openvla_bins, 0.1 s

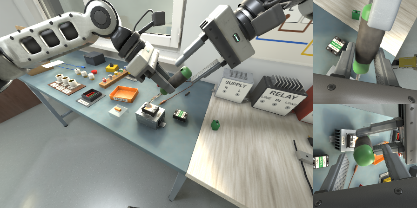R 81 -86 287, -66 50 55, -74 -55 -39, 54. L 39 -54 323, 71 57 41, -11 66 -74, 31. Base. Head 6 42. Camera 397, 0 -74 -67

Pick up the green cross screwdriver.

122 133 133 128 128 128 126 128 128 128 128 128 128 1 128 128 128 128 128
